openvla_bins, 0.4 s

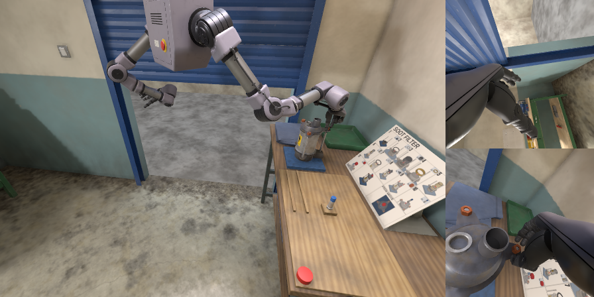R 545 -112 1057, 2 82 58, 62 -46 63, 28, tips 15 25 124, 22 68 125, 5 68 125, -11 40 65, -27 38 59. L -522 -309 1362, -84 54 5, 37 64 -68, 96, tips 15 12 123, 26 -105 124, 5 -106 125, -16 -106 122, -40 -102 103. Base. Camera 1543, 1 -84 -54

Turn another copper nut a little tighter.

124 94 112 128 129 129 74 128 128 128 128 128 128 128 128 128 128 128 129 128 128 128 128 128 128 128 128 128 255 128 128 128 128 128 128 128 128 128 128 128 128 128 128 128 128 128 128
